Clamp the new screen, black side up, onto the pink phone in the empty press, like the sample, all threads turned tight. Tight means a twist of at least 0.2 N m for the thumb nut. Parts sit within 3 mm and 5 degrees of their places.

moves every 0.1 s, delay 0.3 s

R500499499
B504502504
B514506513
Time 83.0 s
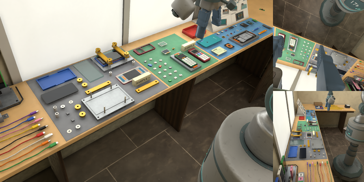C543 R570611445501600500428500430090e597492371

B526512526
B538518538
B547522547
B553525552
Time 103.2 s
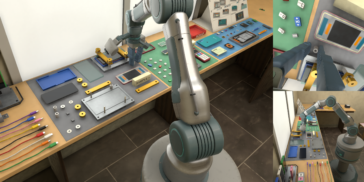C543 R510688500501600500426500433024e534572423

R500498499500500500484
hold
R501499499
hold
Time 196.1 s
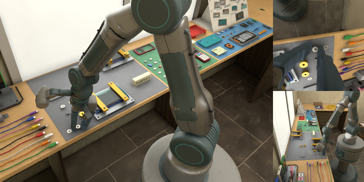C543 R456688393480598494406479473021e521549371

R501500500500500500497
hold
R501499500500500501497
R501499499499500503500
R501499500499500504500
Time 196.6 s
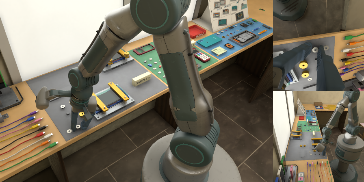C543 R456689393480598495406479473021e520550372

R502499500
R502500500500500501500
hold
hold
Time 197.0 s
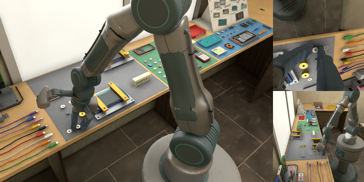C543 R456689393477597493407476474018e521549372

hold
R501500500500500500497
hold
hold
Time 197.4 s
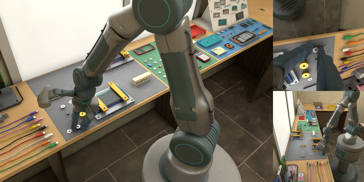C543 R456689393476597493407475474018e521549372

R501500500500500501500
hold
hold
hold
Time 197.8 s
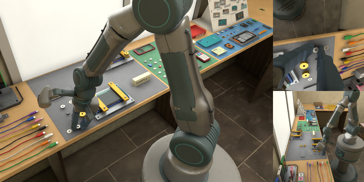C543 R456689393476597493407475474016e521549372

R501492500
R504482501500499500500
R514471508500496500500
R525465515500493500500
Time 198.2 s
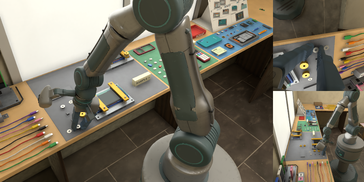C543 R456689393475597493407474474016e522549372

R534470521500490500500
R538481523500489500500
R537492523500489500500
R534498521500490499500
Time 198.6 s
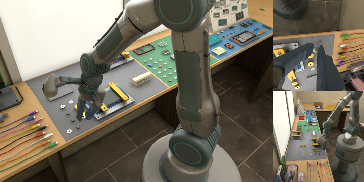C543 R463677398475596491409474467016e532545369

R527502516500493499500
R518505510500495499500
R509508504
R503508501
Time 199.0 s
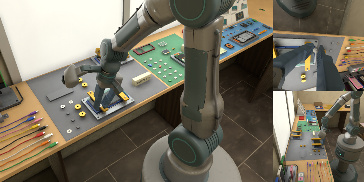C543 R476673407476596487415473455016e540544369

R501504499
hold
hold
hold
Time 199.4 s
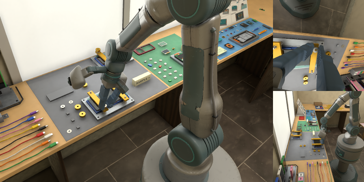C543 R481677411478596486417473451016e540544372

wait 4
R500500499
hold
R500501499
hold
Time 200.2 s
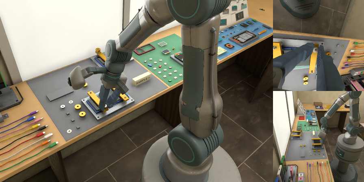C543 R481677411478596486417474451016e540544372

hold
hold
hold
hold
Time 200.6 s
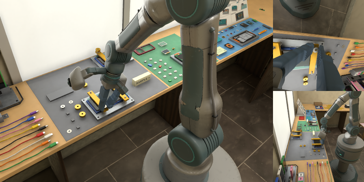C543 R481677410478596486417474451016e539544373

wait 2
R501499500
hold
R501500500
hold
R500501499
hold
R501500499
hold
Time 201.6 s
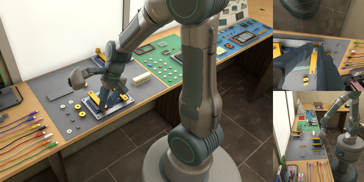C543 R481678411478596486417474451016e539544373

hold
hold
R500499499500500500503
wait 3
R500499499
hold
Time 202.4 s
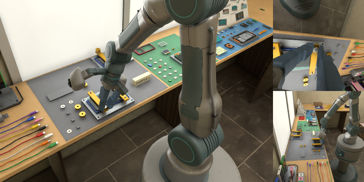C543 R481678411478596486417474451016e539545373

hold
hold
hold
hold
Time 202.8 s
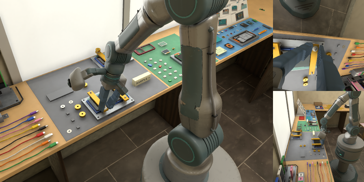C543 R480678411478596486417474451019e539545373

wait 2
R500492499
R498485500500500500507
R487486502501502500500
R475492505501504499500
R463497508500506499500
R457498510500507499500
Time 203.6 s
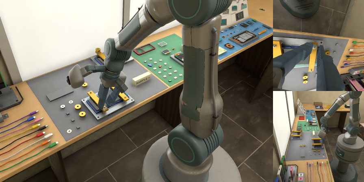C543 R479674411478596486417474451019e540544372

R455499510501507499500
R454501509501508499500
R454510509501508499500
R455519510501507500500
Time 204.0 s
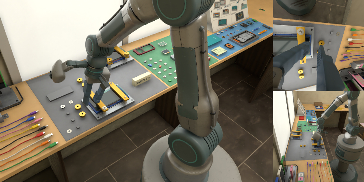C543 R465673414479597489413476458026e532546375

R460523509501507500500
R468520507501506500500
R480512504
R490505502501502501500
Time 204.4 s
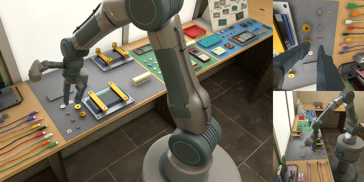C543 R445678417480598492408479468026e518553381

hold
hold
R501499500
hold
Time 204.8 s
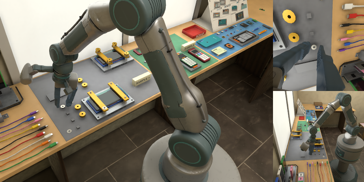C543 R435684419480598494406480473026e509558384

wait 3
R502502500500500500495
R503506500
R502508500
R501507500
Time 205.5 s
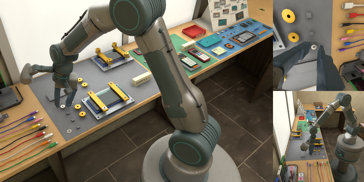C543 R435685419480598495406479473026e509558384

R501504500
R501502499
R500501499
hold
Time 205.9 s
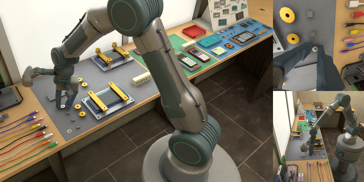C543 R435688419480598495406479473021e507560385

R501500500
R501499500500500500497
hold
hold
R501499499499500503500
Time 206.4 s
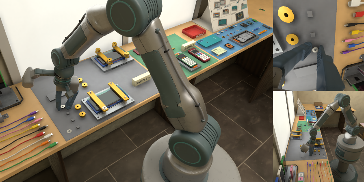C543 R435689419480598495406479473021e507560385

R502499499499500504500
R502499500499500503500
hold
hold
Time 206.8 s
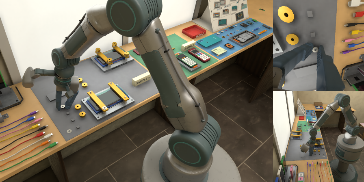C543 R435689419479597494406478474018e507560386

R501499499
R501499499500500500497
hold
hold
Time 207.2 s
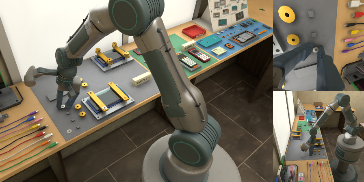C543 R436689419476597493407475474018e508560386

R501499499500500501500
hold
R501499500500500501500
hold
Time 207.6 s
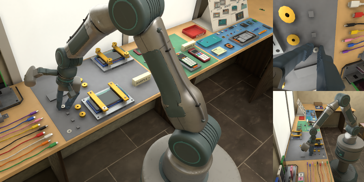C543 R436689419476597493407475474016e508560386

R500499500
hold
R501493500
R502483500500502500500
R511472504500510500500
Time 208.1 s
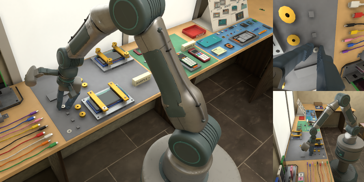C543 R436689419475596493407474474016e509559386

R524464511500523500500
R534467516501534500500
R538480518501539500500
R539492519500540499500
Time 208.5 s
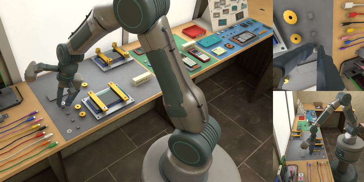C543 R437683420475597494406474480016e513556384

R539498519500540499500
R535500517501535499500
R527502512501527499500
R517505508500517499500
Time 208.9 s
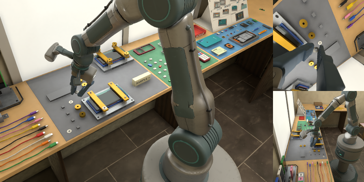C543 R452674428475596508409474532016e526549378

R509508503500508499500
R503507500
R501503499
hold
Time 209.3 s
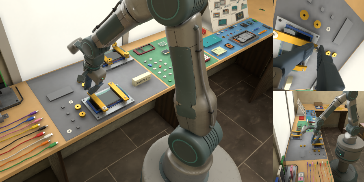C543 R464675435481597518429474566016e529548377

hold
hold
hold
hold
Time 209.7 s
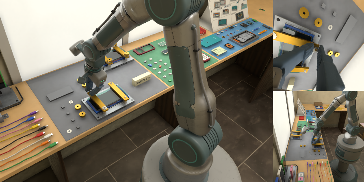C543 R464677435482597518430474567016e528548378

hold
R500499499
hold
R500500499
hold
hold
R501499499
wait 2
R500499499
hold
